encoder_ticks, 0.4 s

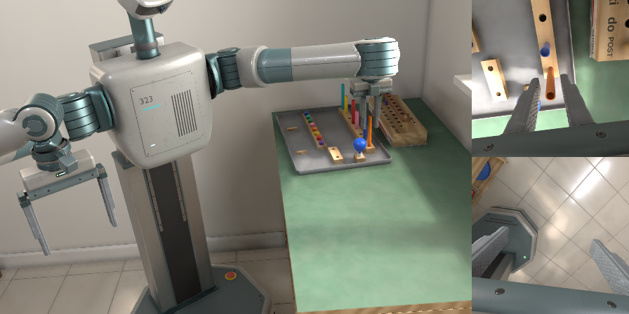R joints 101 69 -77 132 -70 105 -114, 413 -344 288, 0 0 -100, 0 -100 0, 128. L joints 98 26 99 116 89 76 11, 206 687 112, 0 0 -100, 47 88 0, 32. Torso joints 671. Base. Camera 1252 -414 833, -78 42 -48, 52 84 -12
3202,2828,1176,3547,1246,3241,754,128,3165,2346,3173,3365,3057,2910,2169,32,671,0,0,2048

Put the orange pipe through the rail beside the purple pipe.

3202,2828,1176,3547,1246,3241,754,128,3164,2346,3172,3364,3055,2911,2170,0,671,0,0,2048
